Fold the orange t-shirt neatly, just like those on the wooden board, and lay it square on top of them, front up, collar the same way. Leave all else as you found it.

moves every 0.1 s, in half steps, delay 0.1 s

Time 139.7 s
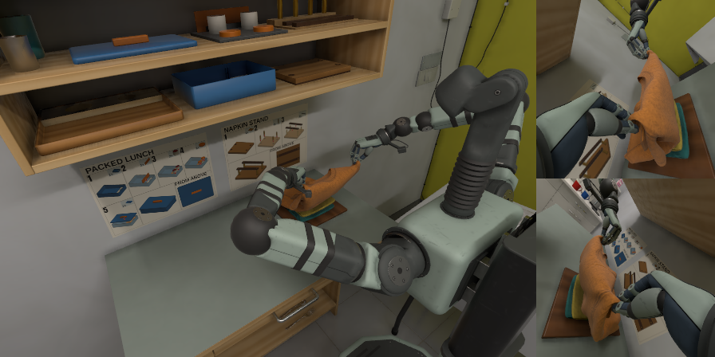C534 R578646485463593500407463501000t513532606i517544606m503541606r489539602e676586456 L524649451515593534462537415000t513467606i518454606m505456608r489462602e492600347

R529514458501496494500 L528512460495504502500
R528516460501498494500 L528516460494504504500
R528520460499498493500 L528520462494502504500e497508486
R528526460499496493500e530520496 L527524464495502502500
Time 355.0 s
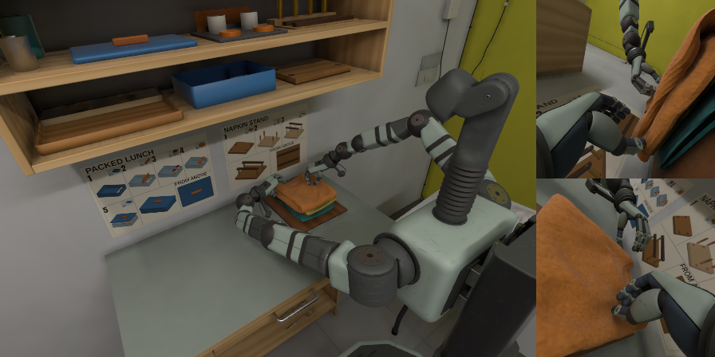C534 R540683507487598512402486513009t513529604i518550605m503550605r489550603e623603467 L504679494539564566447574459045t512490604i518432605m503431605r490431602e500652396

Rt499499500 L520502504
L519500506
L519498506
R503500499 L522498505
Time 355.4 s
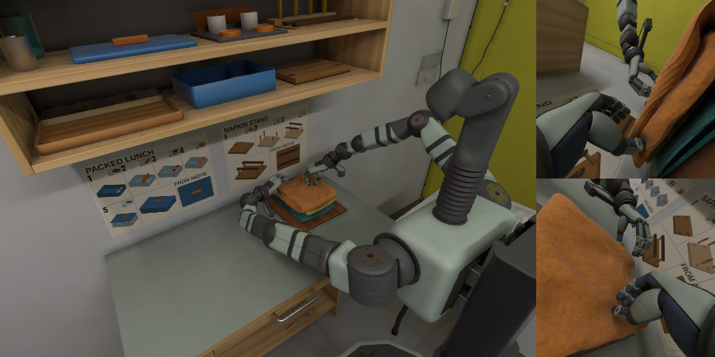C534 R540683507487598512402486513009t512528604i518550605m503550605r489550603e623603467 L508680497538564566447574459045t512490604i518432605m503431605r490431602e502652397

L521498507
L521498507501500498500t502501500
L521498507
Rt500500501 L521498507t502501501
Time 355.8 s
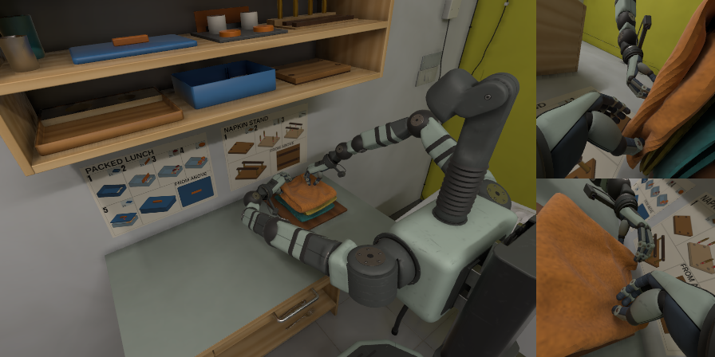C534 R540683507487598512402486513009t512528604i518550605m503550605r489550603e623603467 L511680499539564566448575459045t512489604i518432605m503431605r490431602e503652399

L517498505
L514498502
Ri499501501
Rt501499500
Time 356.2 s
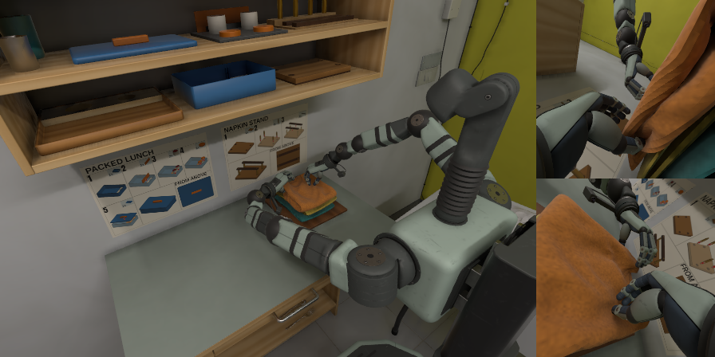C534 R540683507487598512402486513009t512529605i518550605m503550605r489550603e623603467 L514680501539564566448575459045t512490605i518432605m503431605r490431602e504652400

Lt502501500
Rt501499499
hold
Rt500498500i501500500
R501500498 L504494495
Ri501500499 L503488497t502501499
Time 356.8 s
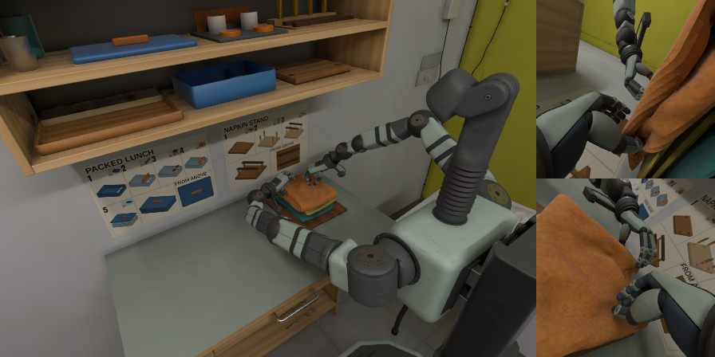C534 R540683507487598512402486513009t513529604i517550606m503550605r489550603e623603467 L514680501539564566448575459045t512489605i518432605m503431605r490431602e504652400

Rt500499500i500500499 L503484497500500500500t502501499
L501482494t500500499
L494486489t499500500
Rt500499500r500499500 L489492486
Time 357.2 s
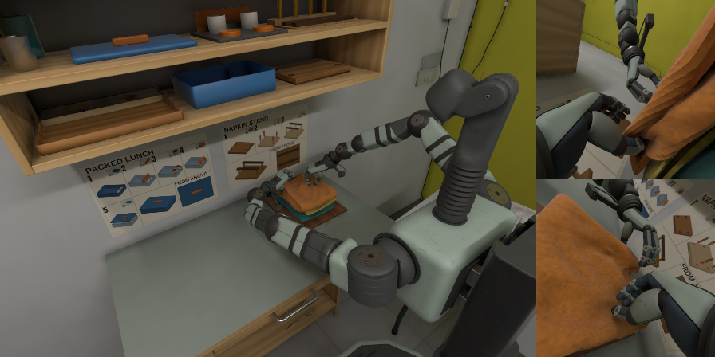C534 R540683507487598512402486513009t513528604i518550605m503550605r489550603e623603467 L514677501539564566448575458046t514490604i518432605m503431605r490431602e503649400

Rt500506498i500497499m500498499r500496500 L483494484
Rt501513496i500493498m500496499r500495500 L482496481499500502500
Rt502518494i499490497m501495498 L483496479
L483494479
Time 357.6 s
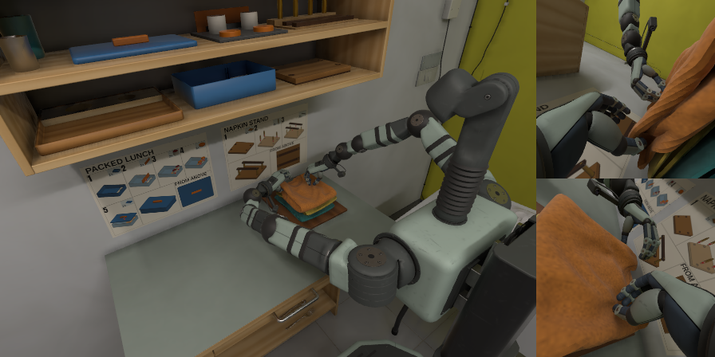C534 R540683507487598512402486513003t513533603i518548604m503549605r489547603e623603467 L510676498539564566447574458046t513490604i518432605m503431605r490431602e501648398

Rt501507498i500496499m500497499r500498500 L485494480
Rt501501500i500497499m500499500 L486496481
Rt501498501i500498499r500498500 L486498481
Rt501497502i500498500m500500501 L486496481
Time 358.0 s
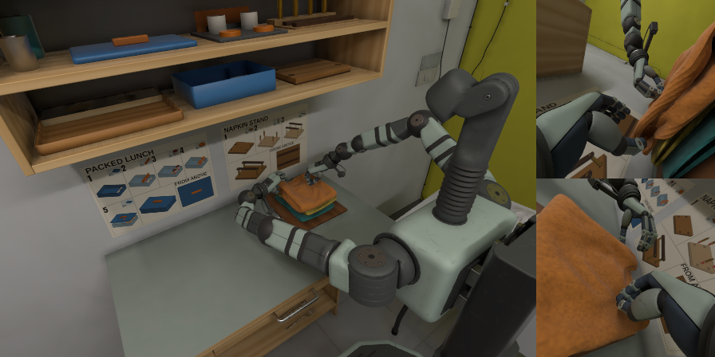C534 R540683507487598512402486513000t513540601i518546604m504546604r489545603e623603467 L506676495538565566447574458046t513490604i518432605m503431605r490431602e498648396

Rt500496502i500499500m500501501 L486496481
Rt500496502 L490496483
Rr500498500 L495498487
L496496489
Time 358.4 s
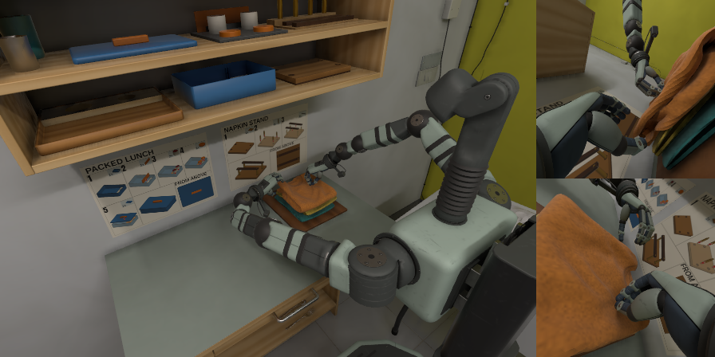C534 R540683507487598512402486513000t512536603i518546605m504546605r489543603e623603467 L502676491539564566447574458046t513490604i518432605m503431605r490431602e496648393

Rt500498500
Ri500501500
Rt500498501
Rt500498501i500501501
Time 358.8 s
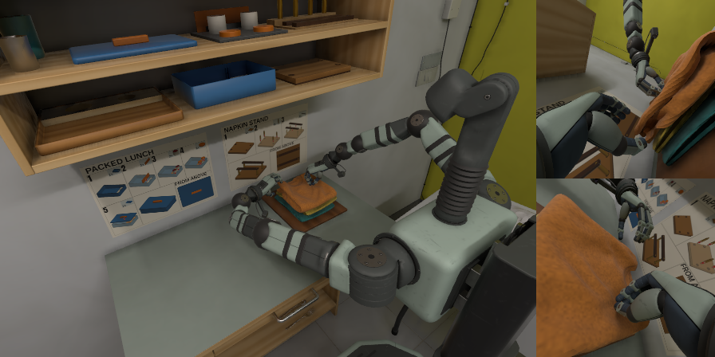C534 R540683507487598512402486513000t512534604i517546604m504546605r489542603e623603467 L501676491539565566447574458046t513490604i518432605m503431605r490431602e496648393

Rt500497501i500501501r500501500 Lt499501500i500498500m500498500r500498500
R501492498t500488503i500511503m499510503r499512503 L501492492498498499500t499505500i500494500m500495500r500495500
R503484499t500469503i501529503m499527504r498529504 L499486487496498500500t500508500i500491500m500492500r500491500
R503474497t500459499i500538499m500536501r500543500 L496480479495496502500t500511500i500489500m500490500r500489500
R504468495t501466496i500532496r500534498 L494476473493496501500t500512500i500489500m500489500r500489500
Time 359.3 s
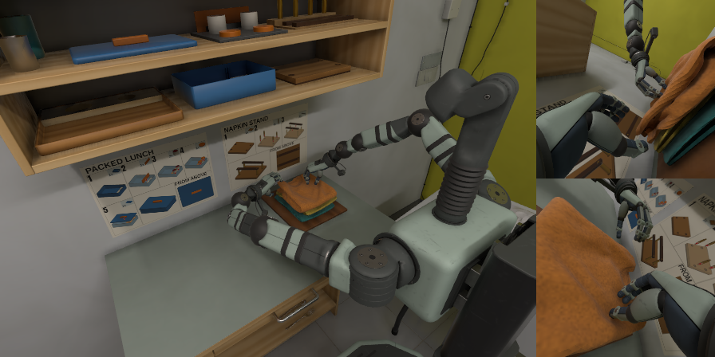C534 R540681507487598512402486513034t512517607i518564609m503562608r488559606e623602467 L501674489538566565448573456057t512496604i518425605m503425605r490425602e494644392

R504460495501500498500t501480496m501520497r502519497e507486494 L492470468490496502500t500512499i500490499m500488500r500489500
R507458494t500492498m500511498r501510497 L494470463488494503500t500509499i500492499m500490500
R514456489499498502500 L497470457485492504500i500495499r500494500
R522456484497498503500 L498472454483490504500
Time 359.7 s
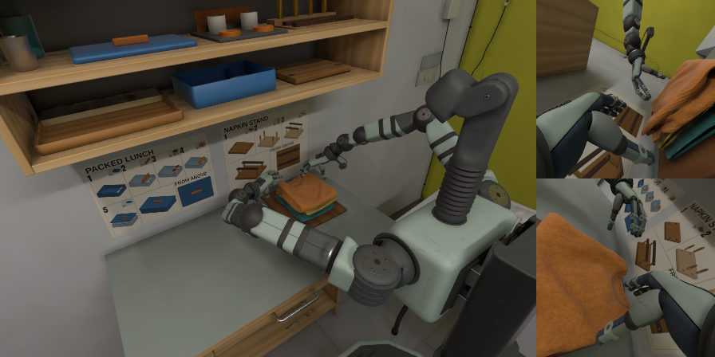C534 R541673506488599512402486513081t513490604i518585605m503588606r489588603e625598465 L499669482534572561448568448080t512509604i518412605m503412605r490413602e489628386

R531456479497498503500 L503474449483490504500
R538460473497496501500 L506474446482492505500
R542468468497496501500 L509476445482492505500
R543474466497496503500 L511478446482492505500
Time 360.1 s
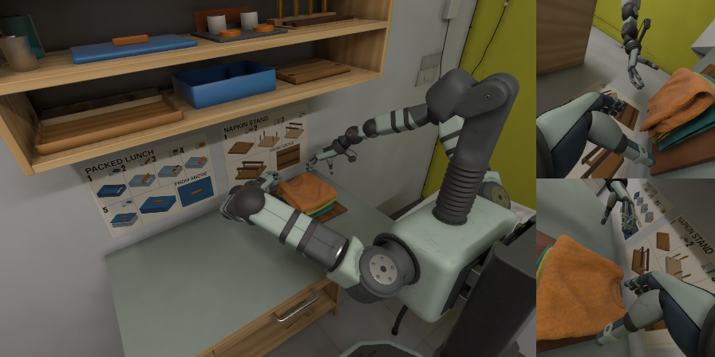C534 R548664501486599510402485511081t512490603i518585605m503590606r489590602e634591462 L499663471527580553450559436080t512510603i518411604m503411605r490410602e489608377

R540482467497498503500 L512482447482492505500
R540490469497498503500 L515486445483492504500
R539496467497496501500 L517490446483492504500
R539496467497496501500 L520494450485492504500
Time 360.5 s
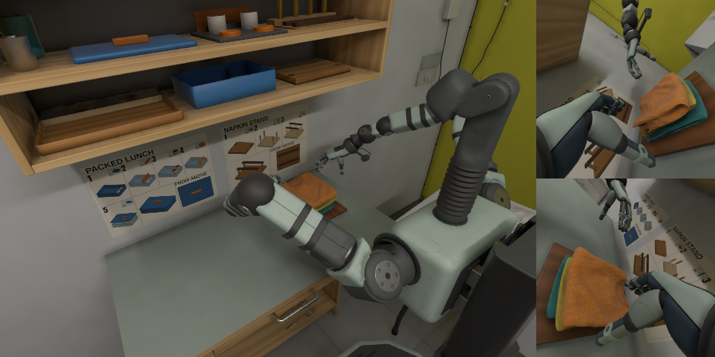C534 R556661494483598507402483509081t512490603i518585605m503590606r489590602e644587459 L501660458521587544453548426080t512510603i518411604m503411605r490410602e493594368

R539496465 L522494451485492504500
R538496464497498501500 L522494451485494504500
R538496462497498503500 L520496450488494503500
R540496463497498503500e548504490 L522498451488494503500e523470468
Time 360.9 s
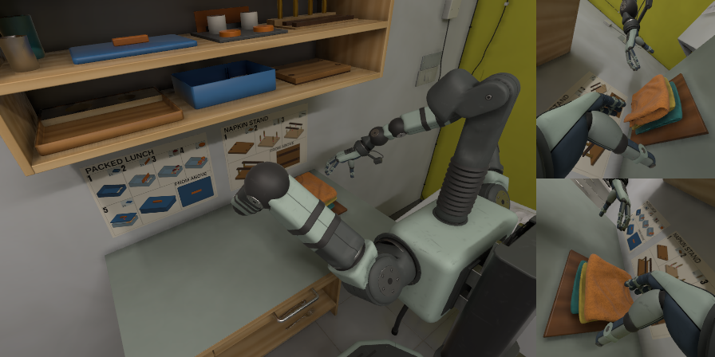C534 R565660486482598505402482507081t512490603i518585605m503590606r489590602e653585456 L505660447515592535456538418080t512510603i518411604m503411605r490410602e499583361

R540498463497498501500e546506490 L524496449488494503500
R541498461497496501500 L524496449488494503500
R539498460 L525496452488494503500
R537498461497498501500 L526496457488494503500
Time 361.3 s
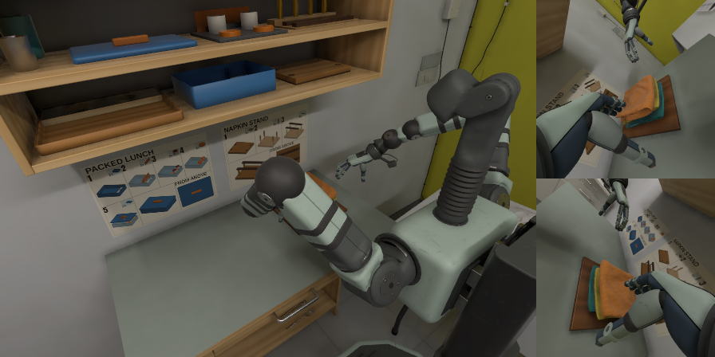C534 R573660478481598503402480506081t512490603i518585605m503590606r489590602e664586453 L510660436511596527460529413080t512510603i518411604m503411605r490410602e505576353

R530498467 L521498461490496502500
R525498474499498502500 L518498469493496501500
R520500480 L512500477493496501500
R514500484 L509498484
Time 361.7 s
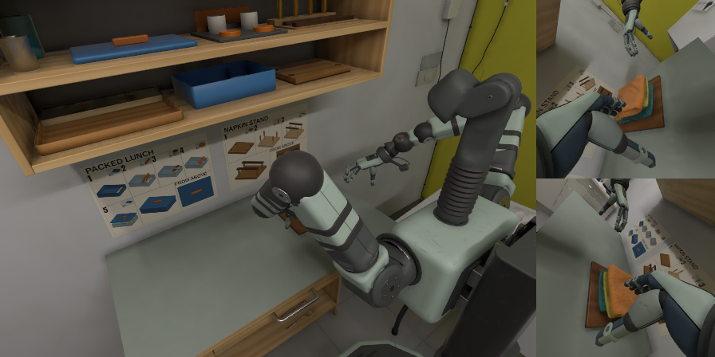C534 R580660471479598502402479505081t512490603i518585605m503590606r489590602e673587449 L514659428509597521463522410080t512510603i518411604m503411605r490410602e511571348

R507500490 L506498492
R502498496
L501500498
hold
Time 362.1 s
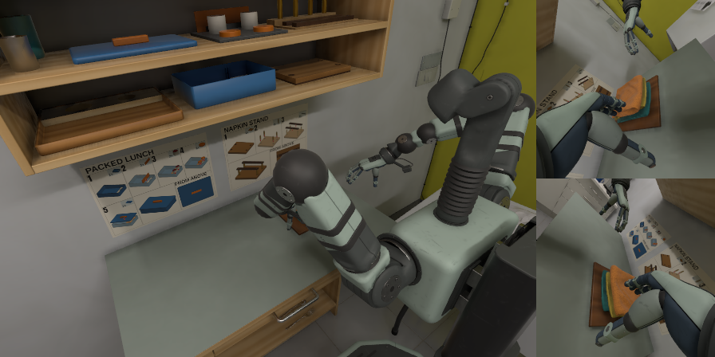C534 R581660470479598502402479505081t512490603i518585605m503590606r489590602e675587448 L515659426508598519463521410080t512510603i518411604m503411605r490410602e513570347

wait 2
L500500500
hold
L498500499
hold
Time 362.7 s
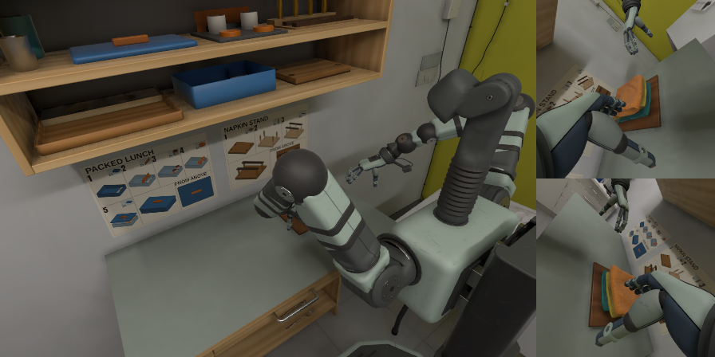C534 R581660470479598502402479505081t512490603i518585605m503590606r489590602e675587448 L515660427508598519463521410080t512510603i518411604m503411605r490410602e513570348

hold
hold
hold
hold
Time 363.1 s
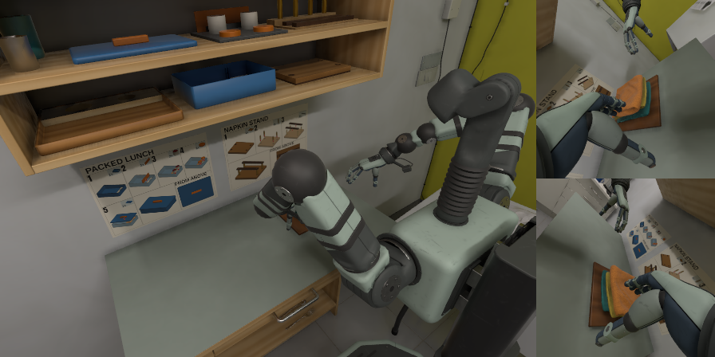C534 R581660470479598502402479505081t512490603i518585605m503590606r489590602e675587448 L515660427508598519463521410080t512510603i518411604m503411605r490410602e513570348

hold
hold
hold
hold
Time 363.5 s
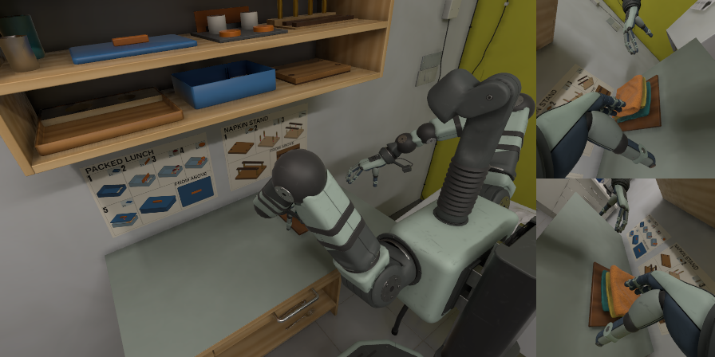C534 R581660470479598502402479505081t512490603i518585605m503590606r489590602e675587448 L515660427508598519463521410080t512510603i518411604m503411605r490410602e513570348

done
